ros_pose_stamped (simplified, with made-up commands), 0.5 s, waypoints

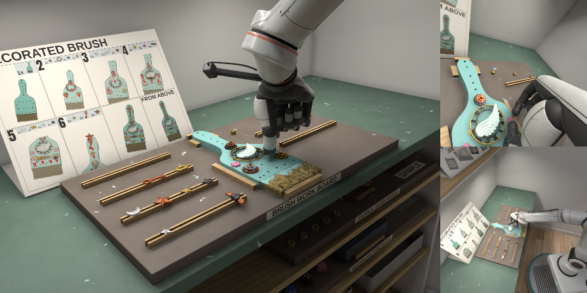R 459 -418 842, 1 -3 -100, 21 -98 3, 5, tips 24 48 154, 26 84 156, 9 64 89, -14 61 80, -31 60 72. Base. Camera 183 320 1205, 44 -80 -41, -89 -46 -4
pose: {position: {x: 0.4594, y: -0.4183, z: 0.8420}, orientation: {x: 0.994, y: 0.107, z: 0.002, w: 0.013}}
gripper: {position: 0.0050}
thumb: {thumb_x: 0.0241, thumb_y: 0.0477, thumb_z: 0.1540}
index: {index_x: 0.0256, index_y: 0.0839, index_z: 0.1558}
middle: {middle_x: 0.0094, middle_y: 0.0640, middle_z: 0.0885}
ring: {ring_x: -0.0141, ring_y: 0.0611, ring_z: 0.0797}
little: {little_x: -0.0312, little_y: 0.0599, little_z: 0.0724}
base: {forward: 0.0000, left: 0.0000, turn_left: 0.000}

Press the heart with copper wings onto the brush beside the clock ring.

pose: {position: {x: 0.4595, y: -0.4018, z: 0.8551}, orientation: {x: 0.969, y: 0.246, z: 0.011, w: 0.011}}
gripper: {position: 0.0056}
thumb: {thumb_x: 0.0241, thumb_y: 0.0464, thumb_z: 0.1549}
index: {index_x: 0.0246, index_y: 0.0865, index_z: 0.1567}
middle: {middle_x: 0.0094, middle_y: 0.0618, middle_z: 0.1009}
ring: {ring_x: -0.0140, ring_y: 0.0576, ring_z: 0.0893}
little: {little_x: -0.0311, little_y: 0.0573, little_z: 0.0809}
base: {forward: -0.0001, left: 0.0001, turn_left: 0.000}
